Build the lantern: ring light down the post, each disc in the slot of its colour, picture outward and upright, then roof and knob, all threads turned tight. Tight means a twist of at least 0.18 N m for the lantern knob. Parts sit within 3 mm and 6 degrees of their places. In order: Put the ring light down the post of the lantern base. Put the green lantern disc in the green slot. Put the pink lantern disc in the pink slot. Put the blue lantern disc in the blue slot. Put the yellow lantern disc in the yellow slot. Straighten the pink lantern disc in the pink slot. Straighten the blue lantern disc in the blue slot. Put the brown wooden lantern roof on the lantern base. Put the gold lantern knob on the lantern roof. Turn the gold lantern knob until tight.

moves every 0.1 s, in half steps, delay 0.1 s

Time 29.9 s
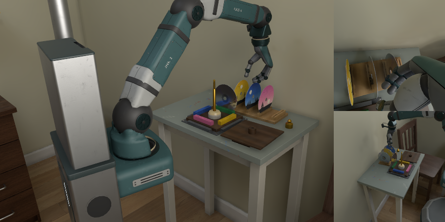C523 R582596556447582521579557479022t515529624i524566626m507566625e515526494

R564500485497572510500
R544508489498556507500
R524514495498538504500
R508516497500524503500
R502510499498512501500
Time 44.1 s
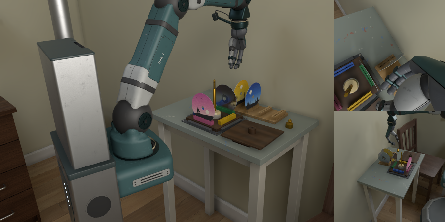C523 R561581555461582459557557560022t515529624i524565626m506565626e504519494

R555516516501594504500
R551520514501592502500
R546526515501590502500
R544532512500590503500
R541540512500590503500
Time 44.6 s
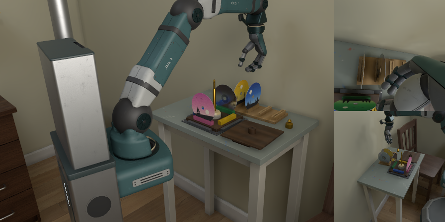C523 R574588561441580505580559495022t515529624i524565626m506565626e514527498

R536542511501586502500
R530540510500578500500
R526536508498568501500
R518526507500548500500
R511516504500528500500
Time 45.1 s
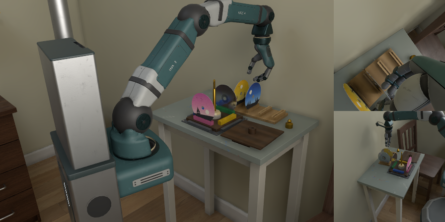C523 R582598565456580541559560446022t515529624i524565626m506565626e517531499

R504506502500512500500
R501502502500504500500
hold
hold
R500508500
R500518500
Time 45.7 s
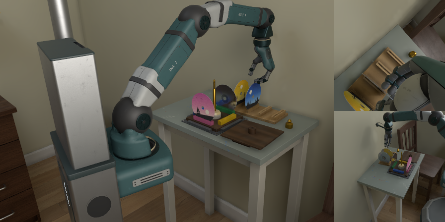C523 R583599565458580543556560443022t515529624i524565626m506565626e518532500

R500526500
R499532498t500506500i500494500m500494500
R499528498
R500520500i500494500m500494500
R500512500t500505500i500493500m500494500
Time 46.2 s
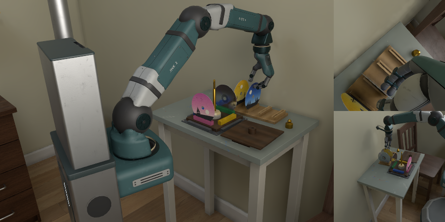C523 R583606565458580543556560443012t515533624i524560626m506560626e518533500

Rt500504500i500494500m500494500
Rt500505500i500493500m500494500
Rt500501499i500497499
Rt501505498i499497498m500498498
Rt501507497
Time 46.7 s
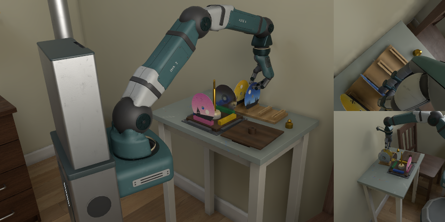C523 R583607565458580543556560443004t515535625i525554627m507555627e518533500

Rm500498498
hold
Rt500505499
R500500500
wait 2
R500494500
R500488500
R500486500
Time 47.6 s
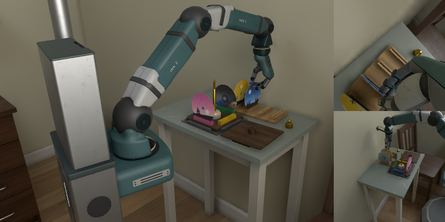C523 R583606565458580543556560443004t515536624i524554625m507556625e518533500

R500488500
R505492496
R508498491
R515502484
R522504476
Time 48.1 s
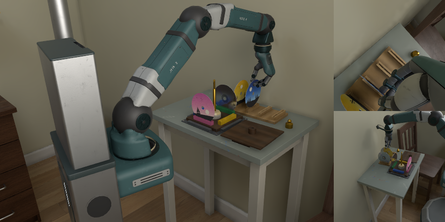C523 R584604564458580543556560443003t515537624i524554625m507555625e519532500

R527508472
R528512471i499497500
R528516471
R527514472m499498499
R520500480t501503499i500498499m499497499
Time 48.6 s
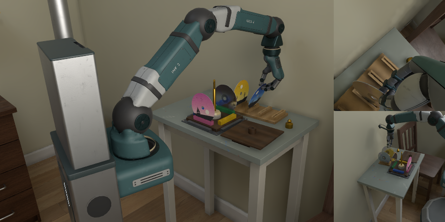C523 R592607556458580543556560443000t515539624i523553626m507554625e523534497

R510484487
R499464496500492500500
R488446504500482500500
R471424512500462500500m500499499
R458406517500440500500t500503499
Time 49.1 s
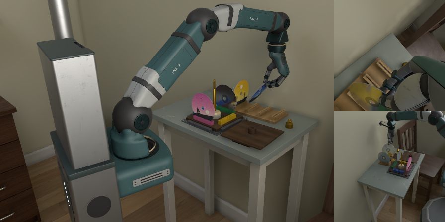C523 R592598554454580539561560449000t515539624i524553625m506553625e522532496

R444398522500426500500
R434398525500420500500
R419410528500414500500
R405426534500406500500
R390448537500402500500
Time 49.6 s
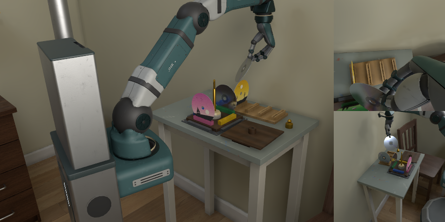C523 R573572560441580497580560505000t515539623i524553625m506553624e513527499

R382468539500402500500
R376486538500402500500
R370498537500402500500
R370510537500398500500
R375524534499394498500
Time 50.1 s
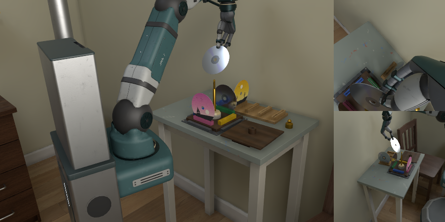C523 R540566568468581451544559568000t515539623i524553625m506553624e495519500

R393550528499394498500
R413576520499396498500
R441602512499406498500
R466614505500416500500
R484604499500434500500
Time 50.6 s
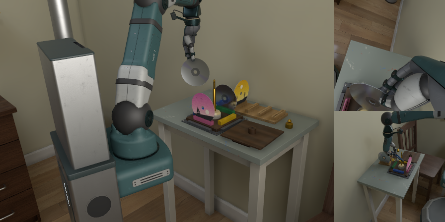C523 R519585573523580445471559575000t515539623i524553625m506553624e486516500

R493582498502454499500
R498556497502474499500
R500536497500490500500
R500518500
hold
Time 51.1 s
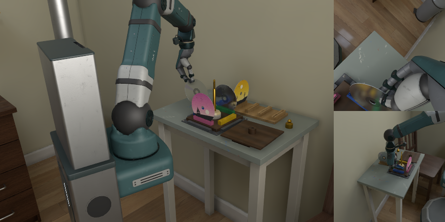C523 R518602573539580455450560563000t515539623i524553625m506553624e485517502

hold
hold
R499506498
R498510497500502500500
R498508497
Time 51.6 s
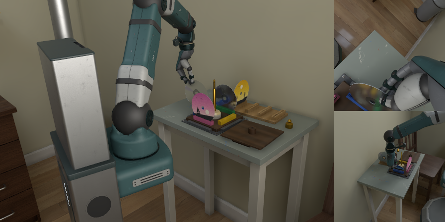C523 R518603573538580454450560563000t515539623i524553625m506553624e485517502

hold
hold
hold
R502504499
R502508499500498500500
R500508500
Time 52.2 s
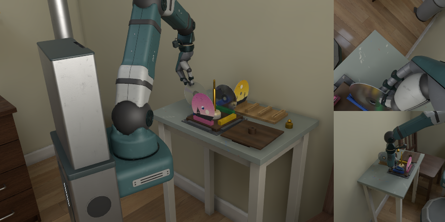C523 R518605573538580454450560563000t515539623i524553625m506553624e486517502

R500506500
R500506500
hold
R502500499
R504498495500502500500
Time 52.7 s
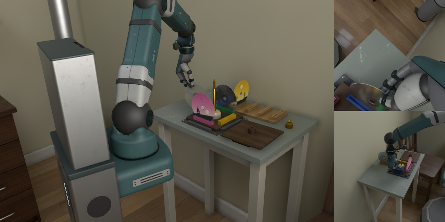C523 R518607573538580454450560563000t515539623i524553625m506553624e486518503

R508494491
R514492485t499503499i499498499m500499500
R520488477
R526486471498500501500
R530488467
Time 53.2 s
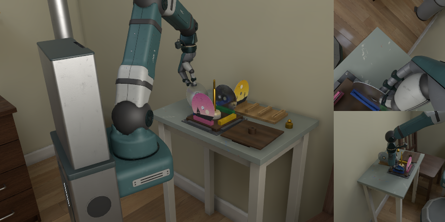C523 R522604569538580454450560563000t514539623i523553625m506554625e487516499

R530494467498500501500
R525500474
R515504484
R507508492
R503510498
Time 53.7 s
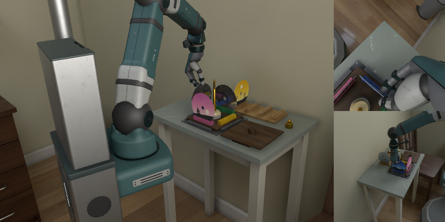C523 R528604562538580453450560563003t514536624i523553625m506555625e488515496

R502508499
R500506500
Rt501507498i500499500
hold
hold
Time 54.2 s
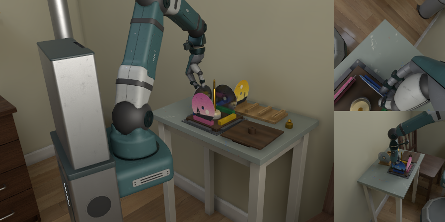C523 R528605562538580453450560562004t514535624i524553625m506555626e488515497

Rt501503499i500499500m500499500
Rt499500500i500500499m500499500
Rt500498500i500502500m500502500
Rt500496500i500505500m500505500
Rt500495500i500509501m500507500
Rt501497500i500507500
Rt501500500
hold
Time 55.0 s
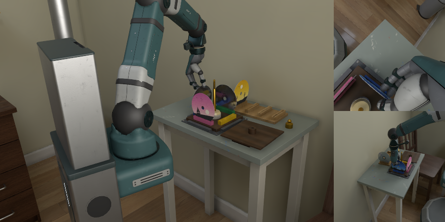C523 R528605562538580453450560562015t514531625i524560626m506561625e488515497

Rt501501500
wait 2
R499488498t500497500i500503500m500503500
R500474500500502500500
R500464500500508500500i500503500
R504462502500518500500
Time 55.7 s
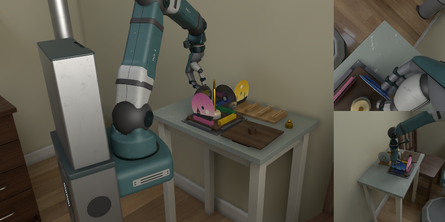C523 R528602562537580453451560563020t515529625i524564625m506565626e488514496

R514466505500542500500
R523472508500566500500
R542484513500586500500
R560494517500598500500
R570500517500604500500
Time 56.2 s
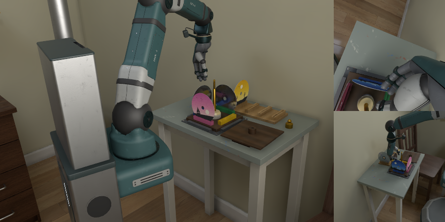C523 R532595564511580441485560579021t515529625i524565625m506565626e491516497

R569502516500606500500
R567500512500604500500
R567500512502604499500
R566500511502602499500
R563500510500600500500
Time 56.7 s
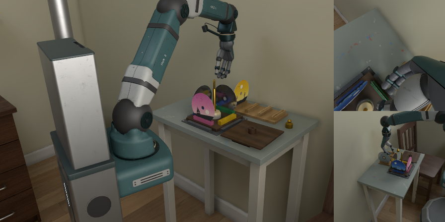C523 R549595569456580458558560555021t515529625i524565625m506565626e503524502

R562500509500600500500
R560500510502600499500
R557500510502596499500
R554502509500594500500
R542510506500586500500
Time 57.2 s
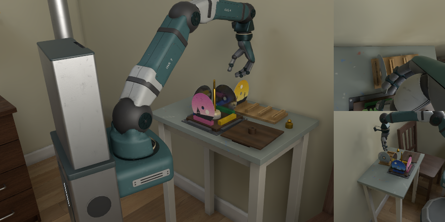C523 R567595574442580516577560479021t515529625i524565625m506565626e513531504

R530516503500574500500
R514516502500552500500
R503514500500532500500
R500508500502516499500
hold
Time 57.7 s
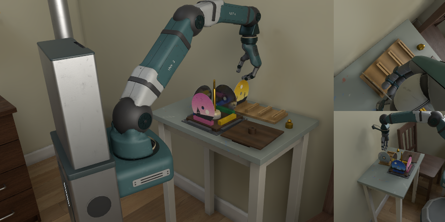C523 R573598576458580543556560443021t515529625i524565625m506565626e513531504

R500500500500500500500
hold
hold
R500508500
R500518500
R500528500
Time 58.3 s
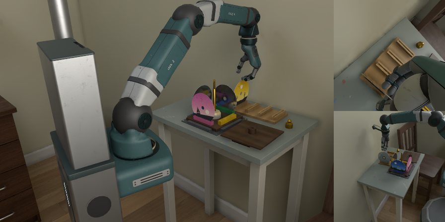C523 R573600576458580543556560443021t515529625i524565625m506565626e513531504

R499532498t500506500i500496500m500495500
R500528500
R500522500t500506500i500496500m500494500
R500512500t500505500i500495500m500494500
Rt500505500m500494500
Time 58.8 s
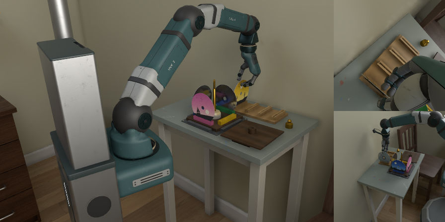C523 R573606576458580543556560443012t515534625i524562625m506560626e514532505

Rt500505500i500495500m500494500
Rt500501500i500495500m500499499
Rt500500499i500495500
Ri500495500
Rt501507498i500499499m500497499
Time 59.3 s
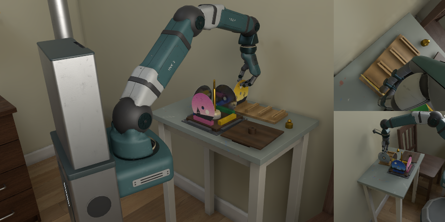C523 R573607576458580543556560443004t515536625i524555626m506556625e514532505

Rt501510498i499499499m500496499
hold
R500494500i499498499
R500490500
R500486500t500507498
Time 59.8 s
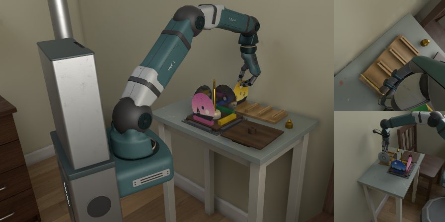C523 R573606576458580543556560443003t515538625i524555625m506556626e514532505

R500486500
R503492498
R508498491
R515502484
R520504477m500495498
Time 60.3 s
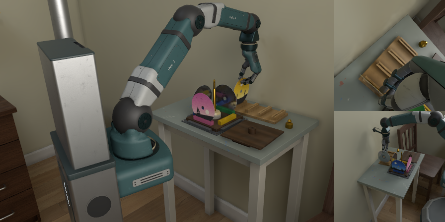C523 R574604574458580543556560443002t515539625i524555625m506556626e514532504

R527508472
R530510470
R528514471
R527514472t500504499m499496498
R520502480
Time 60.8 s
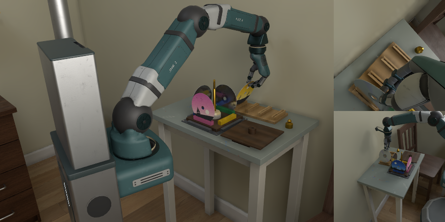C523 R581606567458580543556560443000t515541624i523555625m507554625e517532501

R512486486i500497499
R503466490
R496448491
R490428483
R484412472
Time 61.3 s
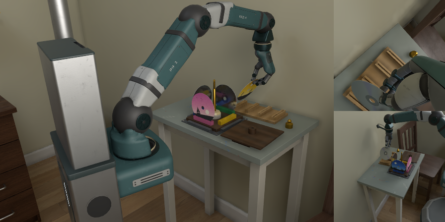C523 R583600563458580543556560443000t515540624i524554625m506553625e518531499

R480402463498500501500
R476402458498502501500
R469420446
R461446432498504501500
R456478421498506501500
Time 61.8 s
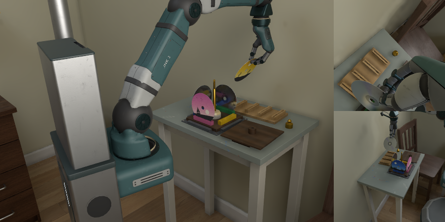C523 R576575551459580544555560442000t515540624i524554625m506553625e506517487

R452508416498506501500
R455538424498506501500
R464564435498504501500
R473586450498502501500
R478594461498502501500
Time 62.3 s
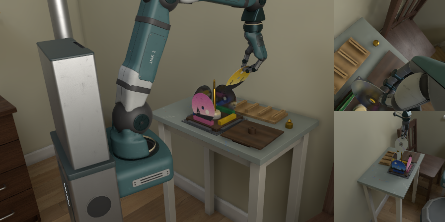C523 R565584531460580545551560439000t515540624i524554625m506553625e493509475

R483582470498502501500
R489564478500502500500
R493544488500502500500
R496530495
R499516498
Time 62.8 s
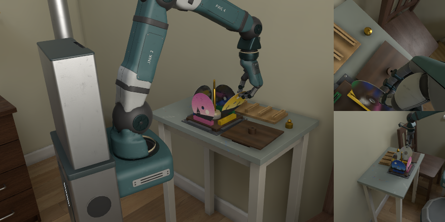C523 R561601525461580546550560438000t515540624i524554625m506553625e494509474

R500504500
hold
hold
R500500503502496499500
R499502506502490496500
R499504506502488496500
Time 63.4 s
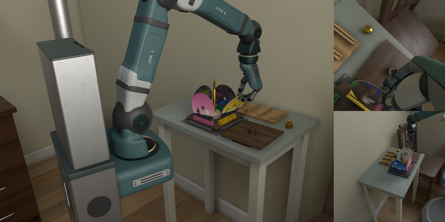C523 R561603525460580545552560439000t515540624i524554625m506553625e494509474

R498504504502490496500
hold
R500500500500498500500
hold
hold
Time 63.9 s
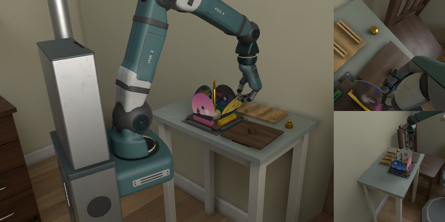C523 R561604526459580544557560443000t515540624i524554625m506553625e494509474

R502504499
R503508500
R503510500
R500508500
R500506500
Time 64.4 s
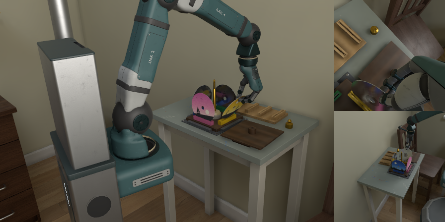C523 R561605526459580544556560443000t515540624i524554625m506553625e494509475

R500504500
R498502501
R495500504
R492496509
R486492515502500499500
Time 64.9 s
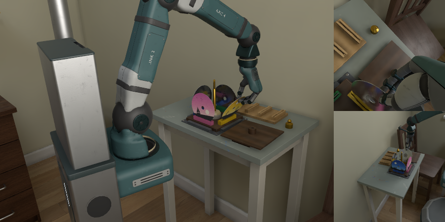C523 R561606526459580544556560443000t515540624i524554625m506553624e494509475

R478490521
R473488528502500499500
R471490532
R471496532
R477502522
